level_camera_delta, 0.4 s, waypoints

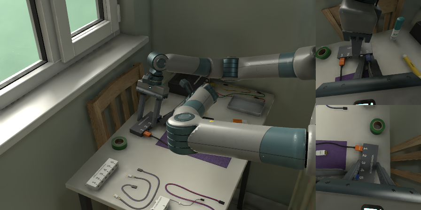R -57 860 1148, -19 94 -28, -83 0 56, 60. L 19 858 1157, -59 71 39, 56 1 83, 19. Camera 1683, -1 56 83, 100 1 0

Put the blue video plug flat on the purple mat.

R500500500500500500490 L509500494499503498481
